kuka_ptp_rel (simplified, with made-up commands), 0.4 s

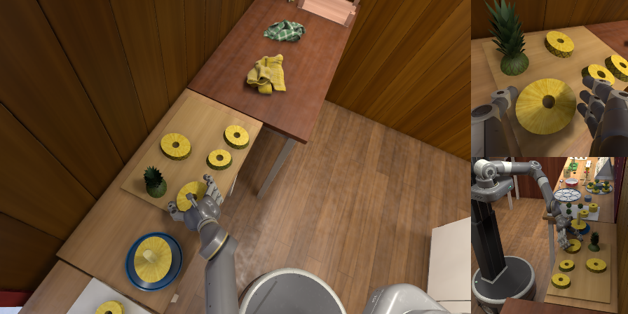R joints -70 102 -65 110 140 30 24, 702 3 60, 71 -35 -61, -32 -93 17, 121, tips 0 -74 176, 30 70 178, 0 70 178, -30 70 178. Torso joints 936. Camera 458 226 952, 23 -43 -87, -76 -64 12

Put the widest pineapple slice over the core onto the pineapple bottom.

PTP_REL {A1 0.94, A2 -0.13, A3 1.40, A4 -1.26, A5 2.90, A6 -1.47, A7 -2.37}
GRIP(95.8)
SET_thumb({thumb_x 0.0, thumb_y 1.9, thumb_z -0.4})
SET_index({index_x 0.0, index_y -15.1, index_z -0.1})
SET_middle({middle_x 0.0, middle_y -15.1, middle_z -0.1})
SET_ring({ring_x 0.0, ring_y 3.4, ring_z -0.3})
